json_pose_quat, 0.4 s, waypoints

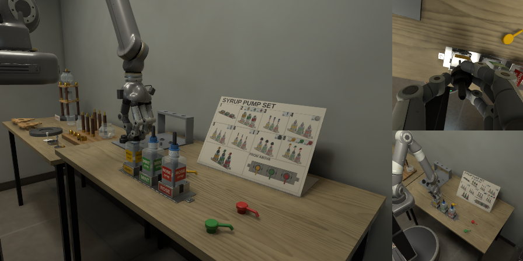R 392 -2 153, 0 1 -100, 37 -93 -1, 39, tips 0 -24 174, 30 14 174, 0 38 180, -30 18 176. Base. Camera 88 -882 381, 52 82 -23, 85 -53 3
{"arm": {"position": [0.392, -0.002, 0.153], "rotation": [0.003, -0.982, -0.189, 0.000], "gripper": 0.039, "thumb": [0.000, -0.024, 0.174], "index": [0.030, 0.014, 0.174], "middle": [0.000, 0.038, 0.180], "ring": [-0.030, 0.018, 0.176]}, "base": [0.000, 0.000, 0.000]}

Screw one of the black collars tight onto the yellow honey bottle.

{"arm": {"position": [0.394, -0.001, 0.152], "rotation": [0.003, -0.984, -0.181, -0.001], "gripper": 0.048, "thumb": [0.000, -0.029, 0.175], "index": [0.030, 0.020, 0.175], "middle": [0.000, 0.043, 0.180], "ring": [-0.030, 0.024, 0.176]}}
